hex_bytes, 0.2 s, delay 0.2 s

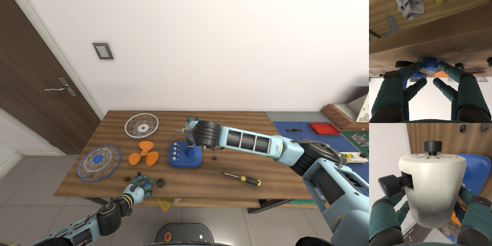R 37 446 365, -13 75 65, -1 66 -75, 81, tips 19 -46 131, 19 51 131, -19 51 132, -19 -47 132. L -188 652 206, 27 64 72, -94 0 35, 25, tips 19 21 131, 19 -21 131, -19 -15 130, -19 13 130. Base. Head 0 47. Camera 681, 0 73 68, 100 0 0

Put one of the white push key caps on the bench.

80080080080080080067F8008008008008008008008008008008008006817C586E8338B1873A9C80080080080080F80080080080080080C804800800800800800
